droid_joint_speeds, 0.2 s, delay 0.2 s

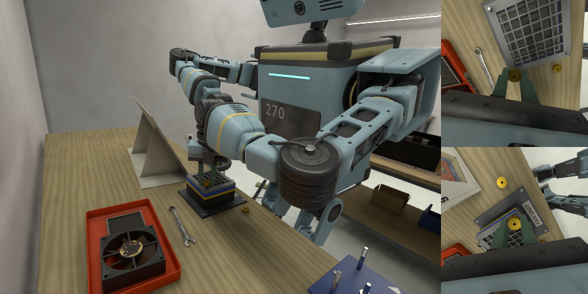R joints 110 32 -117 135 80 -68 -153, 272 -121 107, -1 0 -100, -97 24 1, 22. L joints 78 13 -80 105 -111 100 152, 362 -4 106, 0 0 -100, -90 43 0, 22. Torso joints 505. Base. Camera 628 527 432, -47 -82 -34, -88 47 8

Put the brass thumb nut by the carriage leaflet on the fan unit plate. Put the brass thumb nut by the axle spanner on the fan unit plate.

[-0.04, -0.01, -0.03, -0.02, -0.06, 0.02, 0.01, 0.85, -0.03, 0.00, -0.03, -0.01, -0.04, -0.03, -0.01, 0.85, 0.000, 0.000, 0.000, 0.00]
